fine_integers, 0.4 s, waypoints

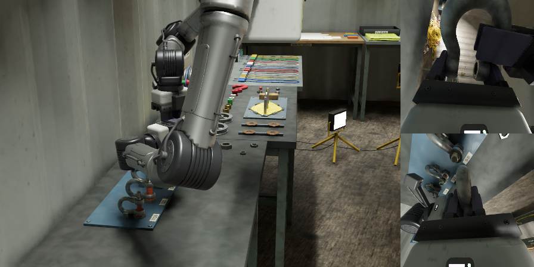R 246 -60 198, 0 0 -100, -68 -73 0, 19. L 209 -30 180, -57 -82 0, 0 1 100, 69. Base. Camera -77 1221 597, 18 -94 -31, -98 -18 -2
24640,-5966,19820,29227,-11446,53,1890,20918,-2989,18013,15121,-4755,-4665,6915,0,0,0

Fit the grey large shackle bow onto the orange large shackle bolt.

24668,-5927,19843,29234,-11577,27,0,20909,-2990,18111,15121,-4755,-4667,8715,-1,-24,0
